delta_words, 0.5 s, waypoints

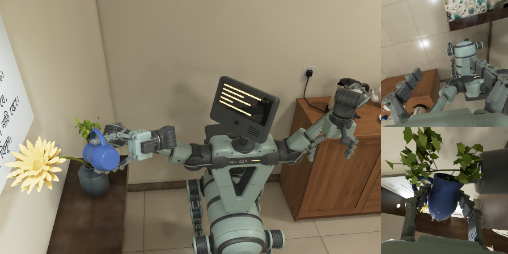R -245 646 710, -73 -25 -64, 4 91 -41, 69. L 472 805 874, 0 100 0, -100 0 -10, 116. Camera 2049, 0 61 79, 100 0 0

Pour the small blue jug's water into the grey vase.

R right 7 down 1 near 4 tipaway 8 ccw 4 tipleft 7 close 14 L right 0
